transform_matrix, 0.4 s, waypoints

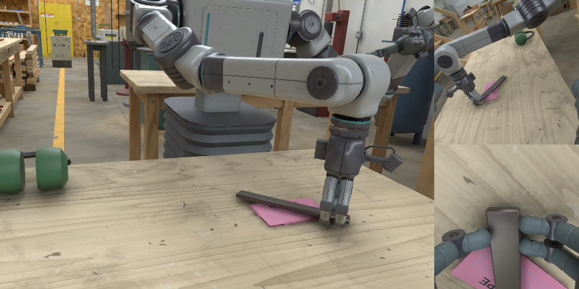R 722 -71 8, 0 1 -100, 71 -70 0, 24, tips 0 -23 129, 12 18 130, -12 18 130. L 471 218 285, 9 -98 -18, -91 -1 -42, 126, tips 0 75 145, 12 -74 147, -12 -74 147. Camera 1169 -479 301, -88 36 -29, 36 93 6
right matrix: 0.703 0.711 0.003 0.722 0.711 -0.703 0.005 -0.071 0.006 -0.001 -1.000 0.008; gripper: 0.024; thumb: 0.000 -0.023 0.129; index: 0.012 0.018 0.130; middle: -0.012 0.018 0.130
left matrix: -0.408 -0.908 0.092 0.471 -0.200 -0.010 -0.980 0.218 0.891 -0.419 -0.177 0.285; gripper: 0.126; thumb: 0.000 0.075 0.145; index: 0.012 -0.074 0.147; middle: -0.012 -0.074 0.147

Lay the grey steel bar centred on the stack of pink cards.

right matrix: 0.704 0.711 0.004 0.722 0.711 -0.704 0.003 -0.071 0.005 0.001 -1.000 0.007; gripper: 0.032; thumb: 0.000 -0.028 0.130; index: 0.012 0.024 0.130; middle: -0.012 0.024 0.130
left matrix: -0.409 -0.908 0.092 0.471 -0.201 -0.009 -0.980 0.218 0.890 -0.419 -0.179 0.285
